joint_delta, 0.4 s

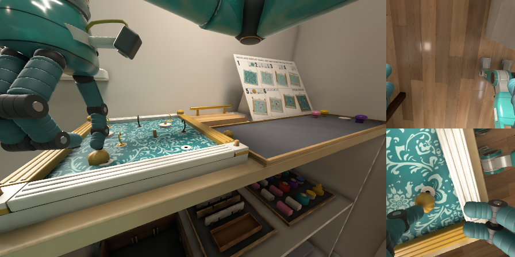R joints 115 36 -69 111 -81 91 115, 364 38 856, -13 4 -99, -96 25 14, 43, tips 0 -40 147, 12 21 127, -12 20 128. L joints 97 124 -53 131 -65 93 -52, 330 396 954, -2 8 -100, 2 -100 -8, 126, tips 0 75 145, 12 -74 147, -12 -74 147. Torso joints 356. Base. Head -23 17. Camera 178 -36 923, 88 -37 -29, -39 -92 0

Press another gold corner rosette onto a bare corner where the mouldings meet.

R515500517490514523409499t500500500i500500500m500500500 L500500500500500500500499 B500500500 E501500
